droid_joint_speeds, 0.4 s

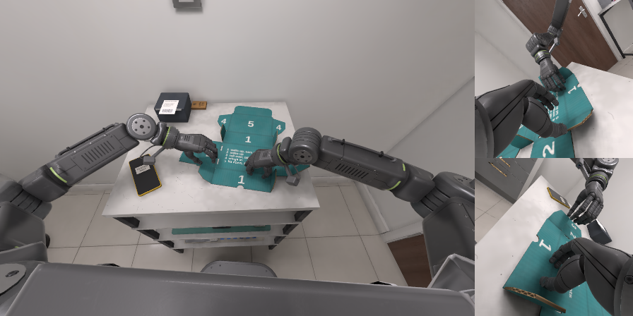R joints 58 45 -75 119 67 -56 -7, 419 -45 866, 7 -1 -100, 25 97 1, 29, tips 17 19 105, 18 61 106, 3 60 105, -10 59 102, -23 62 92. L joints 42 57 -51 111 108 -55 -54, 432 120 908, 3 -33 -94, -6 94 -33, 34, tips 10 -13 105, 18 -60 105, 3 -60 105, -10 -60 102, -23 -62 92. Torso joints 696. Base. Camera 121 7 1357, 59 3 -81, 6 -100 0

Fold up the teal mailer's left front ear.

[0.00, -0.01, 0.00, 0.00, 0.00, 0.00, 0.00, 0.64, -0.011, 0.000, -0.002, 0.001, -0.003, -0.001, 0.000, 0.000, 0.000, 0.000, 0.000, 0.000, 0.000, 0.000, 0.000, -0.17, 0.08, -0.01, -0.22, 0.19, 0.00, -0.44, 0.71, -0.005, 0.020, 0.005, 0.000, 0.000, 0.000, 0.000, 0.000, 0.000, 0.000, 0.000, 0.000, 0.000, 0.000, 0.000, 0.001, 0.000, 0.000, 0.000]
